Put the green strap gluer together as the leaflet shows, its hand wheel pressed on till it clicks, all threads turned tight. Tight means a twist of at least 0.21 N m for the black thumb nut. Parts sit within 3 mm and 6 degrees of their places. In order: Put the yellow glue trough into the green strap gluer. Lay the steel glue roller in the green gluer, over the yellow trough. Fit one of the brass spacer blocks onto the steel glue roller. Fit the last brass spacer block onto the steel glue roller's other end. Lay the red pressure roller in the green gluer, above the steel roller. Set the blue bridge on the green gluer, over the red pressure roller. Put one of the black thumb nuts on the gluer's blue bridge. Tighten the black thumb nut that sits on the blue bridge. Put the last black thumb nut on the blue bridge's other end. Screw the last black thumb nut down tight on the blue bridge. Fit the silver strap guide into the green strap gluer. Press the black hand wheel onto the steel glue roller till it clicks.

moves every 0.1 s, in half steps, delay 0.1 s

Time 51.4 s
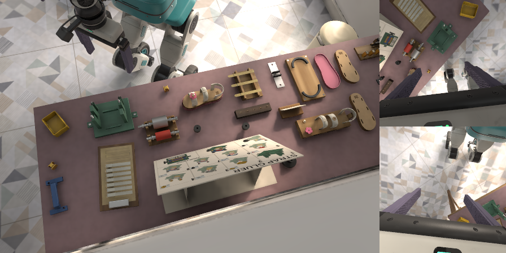C570 R371683434501600500589500454128e346630504 L446682369500600500411500545128e512628404

hold
B504500504
B513500514
B526501526
B538501539
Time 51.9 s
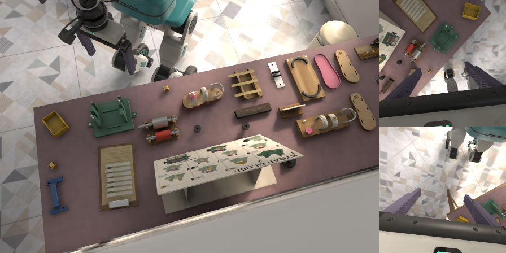C570 R371682426501600500591499458128e344630494 L449682364500600500409500542128e513628401

L501502496 B548502549
R501500496 L502502499 B555503557
B560504562
B562504565
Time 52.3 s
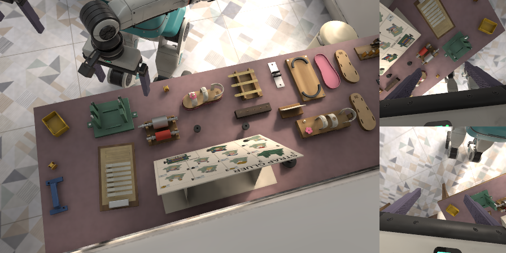C570 R375682389501600500597500474128e337630452 L463682342500600500403500526128e520628389

B561503563
B557503559
B551503553
B542502544
